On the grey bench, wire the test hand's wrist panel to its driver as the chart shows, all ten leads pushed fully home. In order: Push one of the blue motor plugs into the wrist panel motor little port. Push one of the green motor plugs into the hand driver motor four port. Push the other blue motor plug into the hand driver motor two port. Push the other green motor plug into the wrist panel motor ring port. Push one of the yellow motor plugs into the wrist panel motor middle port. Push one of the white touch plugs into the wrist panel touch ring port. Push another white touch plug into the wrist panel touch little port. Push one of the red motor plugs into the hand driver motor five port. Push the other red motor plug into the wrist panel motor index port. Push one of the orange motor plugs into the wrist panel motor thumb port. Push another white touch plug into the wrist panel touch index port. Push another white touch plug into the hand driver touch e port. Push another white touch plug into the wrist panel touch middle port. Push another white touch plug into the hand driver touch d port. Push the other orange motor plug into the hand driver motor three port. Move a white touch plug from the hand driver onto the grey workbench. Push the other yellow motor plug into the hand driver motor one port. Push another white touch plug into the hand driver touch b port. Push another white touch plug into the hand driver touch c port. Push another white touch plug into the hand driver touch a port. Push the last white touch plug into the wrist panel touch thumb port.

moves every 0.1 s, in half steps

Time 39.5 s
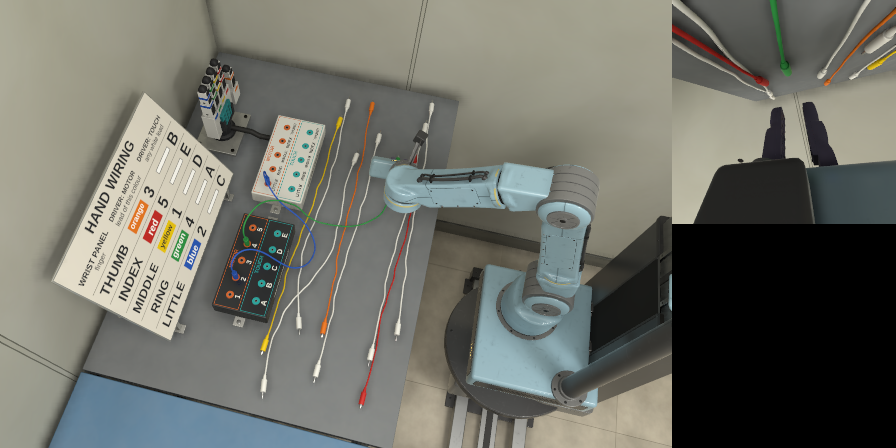C565 R544813439510566574401498516019e607740377

R500526500507492492500
R500508500
R500500500500500500500
hold
hold
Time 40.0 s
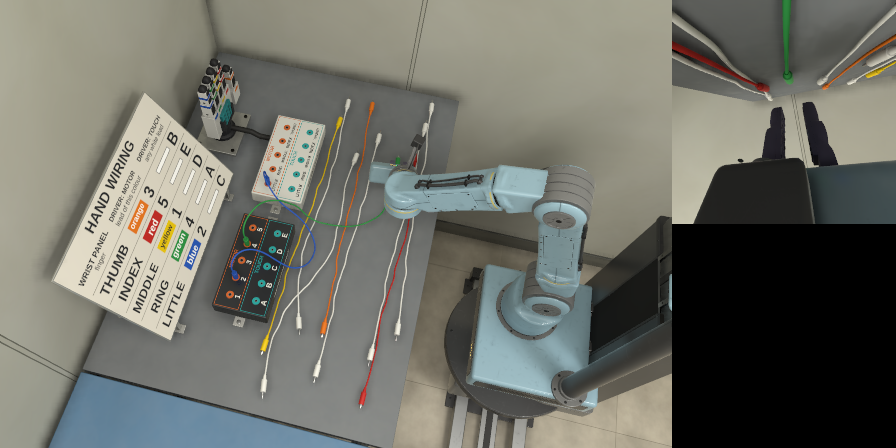C565 R544815439510564576401500514019e606740377

R501512513
R501524527
R501530531500498500500
R502528529
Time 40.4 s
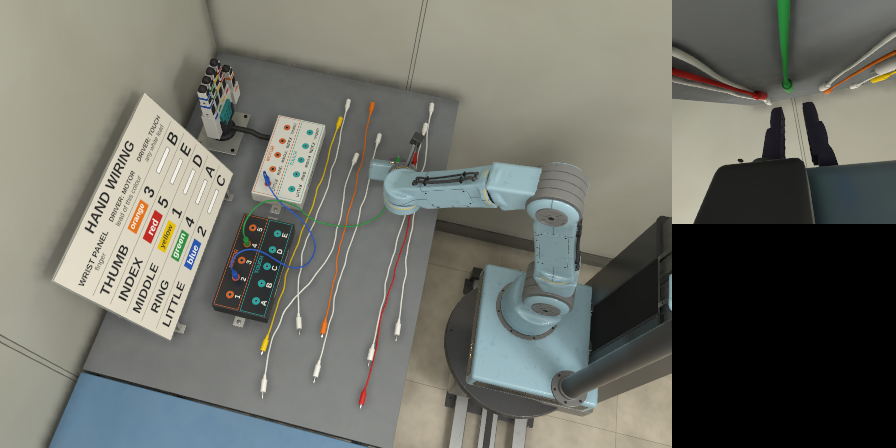C565 R544819444510564576401500513019e603741379

R503526521
R501522513
R500520504
R499520503
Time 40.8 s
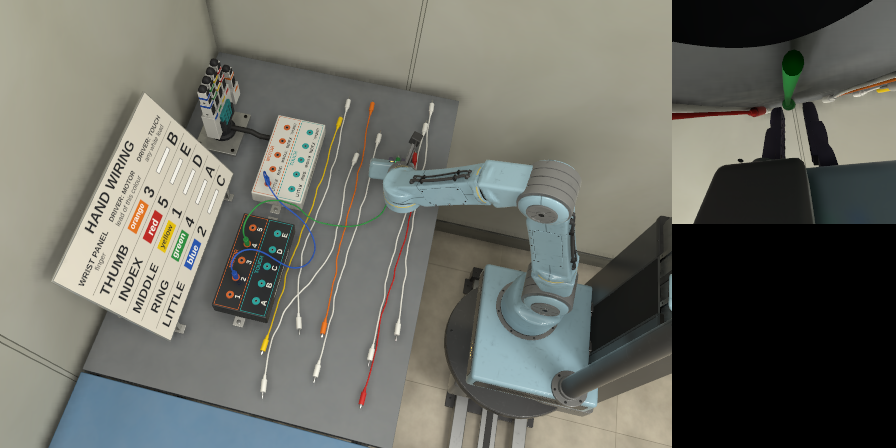C565 R545823447510564576401500513019e600742381

R500512500
hold
hold
R500504500500500500481
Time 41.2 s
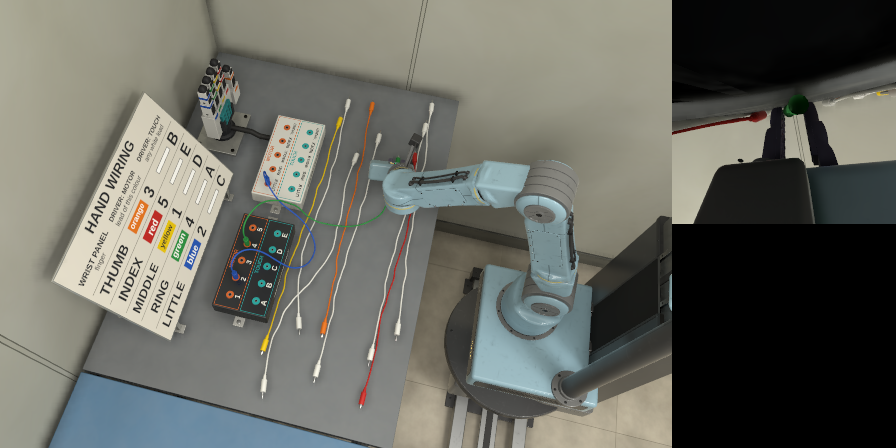C565 R545825447510564576401499513019e599743381

hold
hold
hold
hold
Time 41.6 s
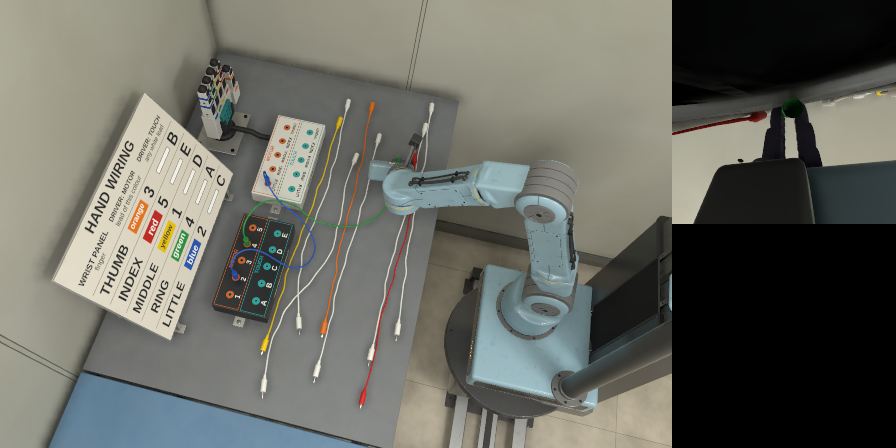C565 R545825447510564576401499513011e599743381

hold
hold
hold
R500480500494506506500
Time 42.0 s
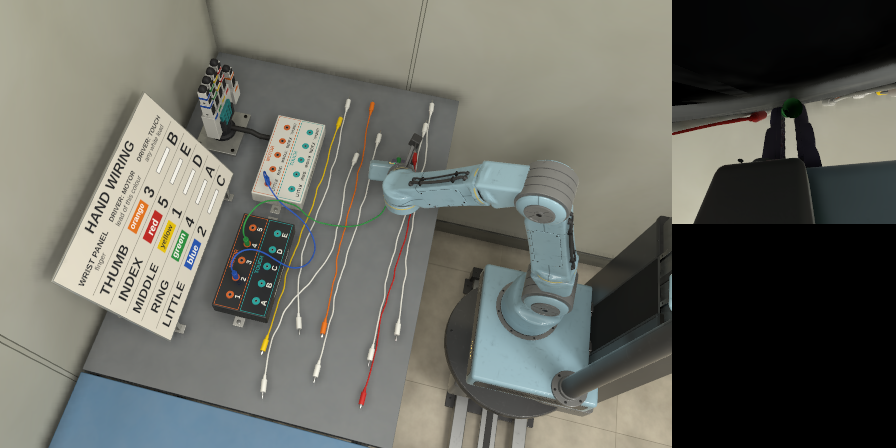C565 R545825447510564576401499513010e599743381

R497456499490514515500
R479442495486522524500
R456448490481530531500
R437456489478532535500
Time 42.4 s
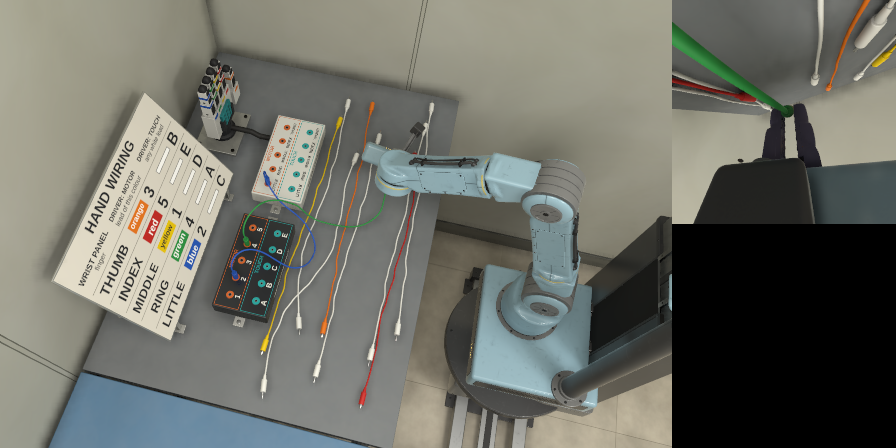C565 R538813446509575566407482533010e602742381

R430468489479532537500e473510522
R427474488479532537500
R428474490479532537500
R425474489481532536500
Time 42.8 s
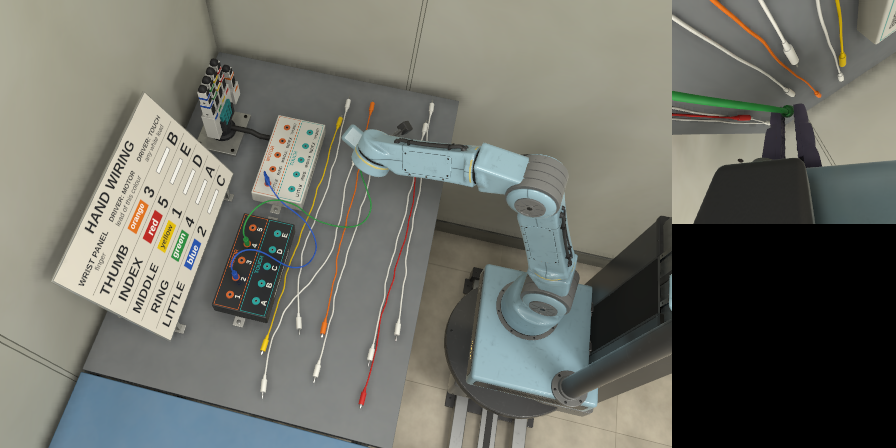C565 R522807444502585552425466557010e596744385

R426474491479534537500
R427474488478532535500
R426476491479532537500
R423484490479532537500
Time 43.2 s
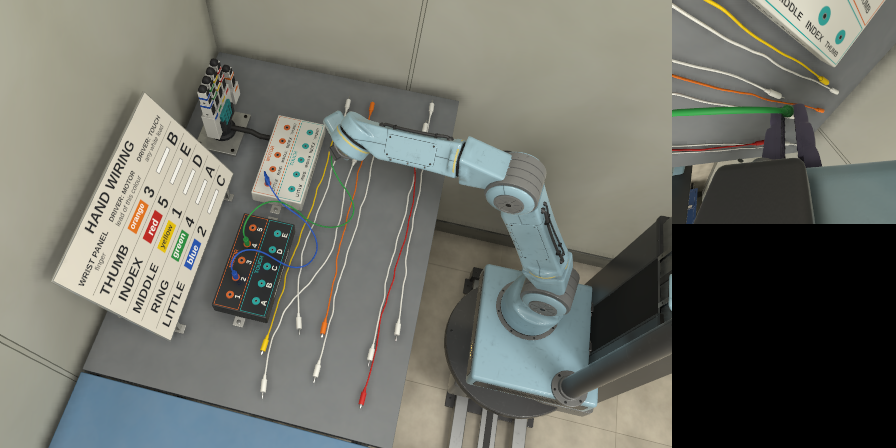C565 R506802441489591540453460579010e588748389

R426488491479532537500
R426494491481532536500
R426496491481532536500
R423500490479532537500
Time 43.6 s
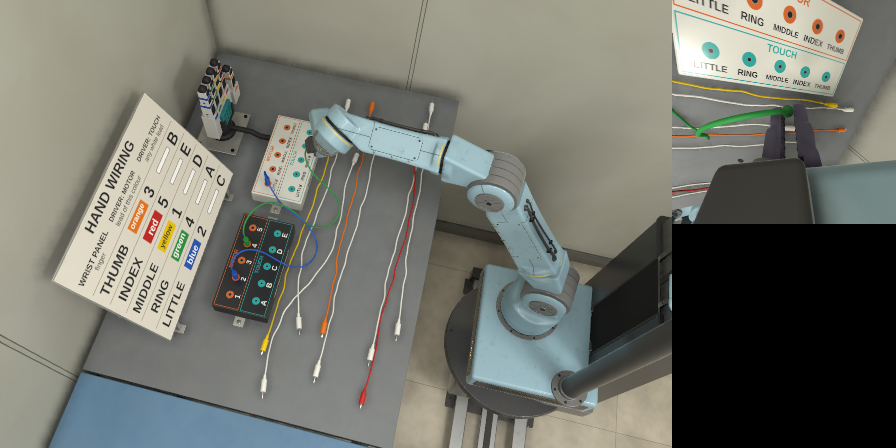C565 R489801439473591531485464592010e580753392

R423500490479532537500
R425498489479532537500
R423498490479534537500
R426500491479532537500
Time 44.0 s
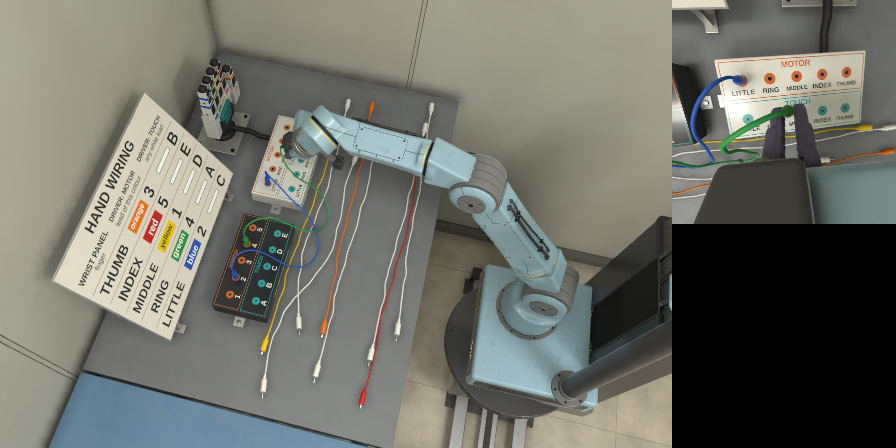C565 R473801437456586526517479596010e572759394

R432504492481532536500
R451516495482530533500
R476530497484526529500
R493536499490516519500
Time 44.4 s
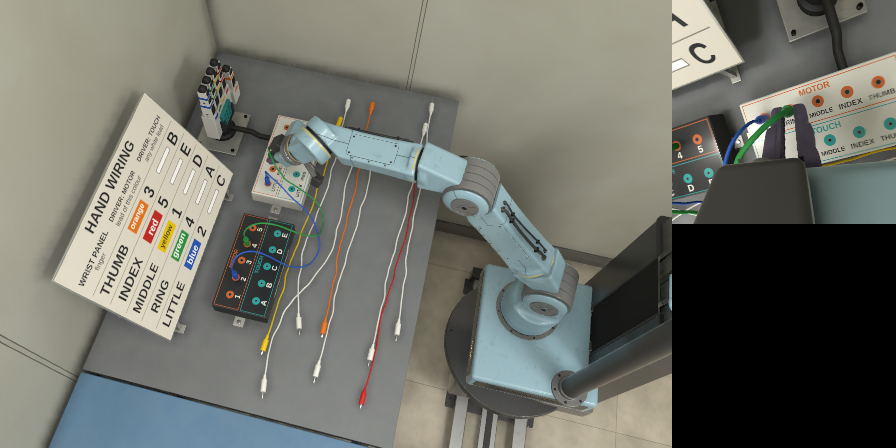C565 R464805436442577526539498592010e569761394

R499534498496508509500
R500524500
hold
hold
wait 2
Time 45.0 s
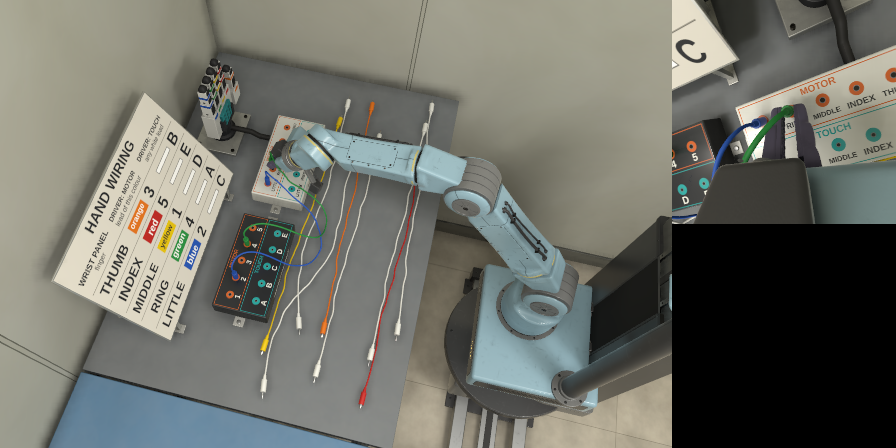C565 R464809436441576527541500591010e570761393

R501504502
R503510501499500498500
R502512499
R500512500
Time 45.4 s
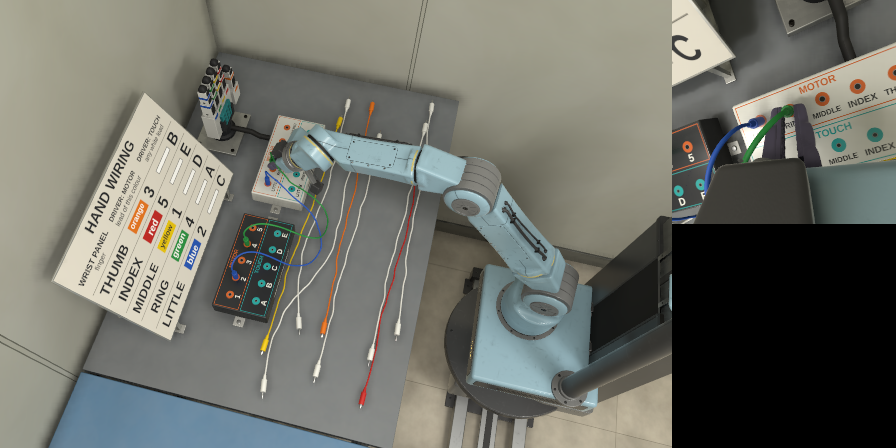C565 R464811436442577527541500591010e570761393

R500512500
R500512500
R499516503
R499522503
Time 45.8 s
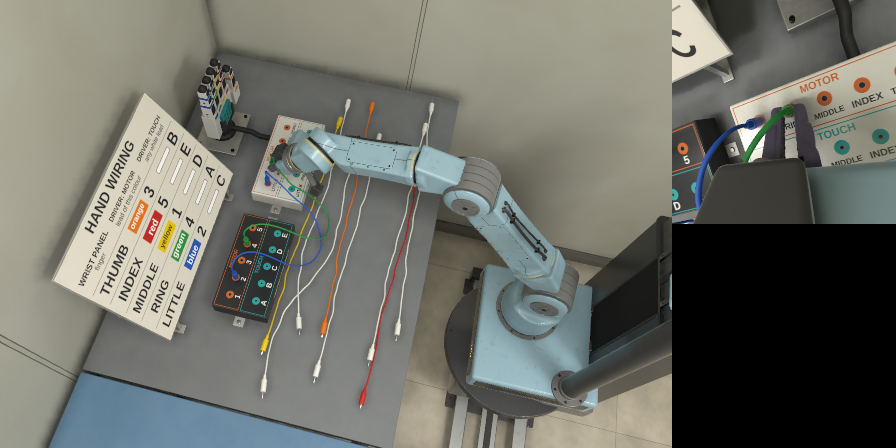C565 R464813436441577527541500591010e570761393

R497526504
R496528502499500498500
R496528502
hold
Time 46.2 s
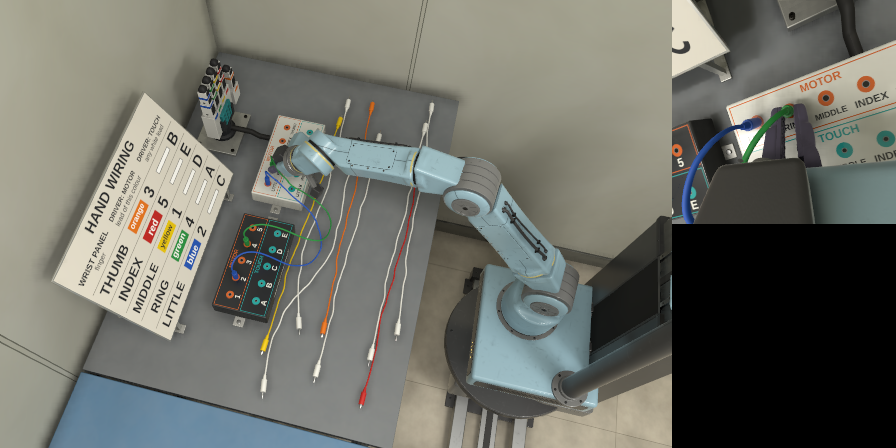C565 R464814436441576527541500591010e570761394

hold
R499508503
R501498502
hold
R501496502
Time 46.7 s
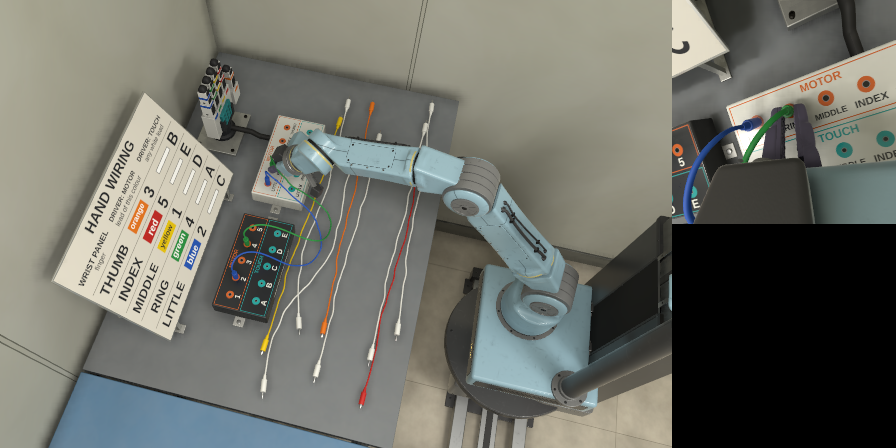C565 R464814436441577526541500591010e570761394

hold
hold
R501496502500500500510
R501496502500500500509
hold
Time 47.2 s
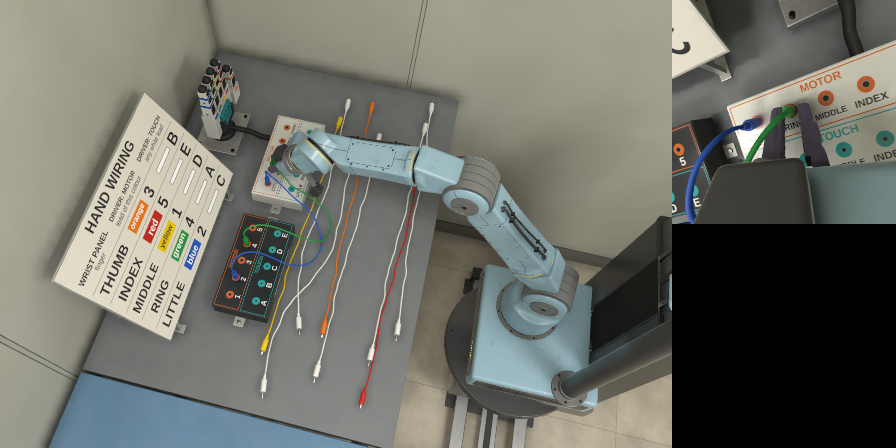C565 R464814436442577526541500591019e570761394

hold
R500498500
R500496496
R507486492
R517470489
